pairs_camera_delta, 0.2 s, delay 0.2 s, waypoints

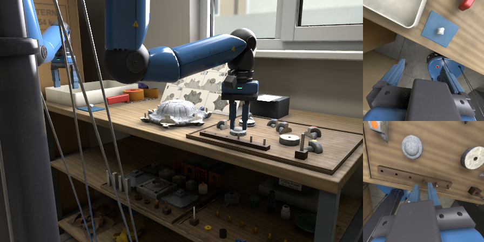R 161 10 857, 1 97 26, 96 6 -28, 23. L -489 -152 1288, 1 97 26, 90 10 -43, 94. Base. Camera 296, -1 -97 -25

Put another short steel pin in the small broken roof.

R: position x=+0 y=+6 z=+2 rotation rx=-0.4 ry=+0.2 rz=+0.2 grip=-3 | L: position x=+0 y=+0 z=+0 | base forward=+0 left=+0 turn_left=+0.0
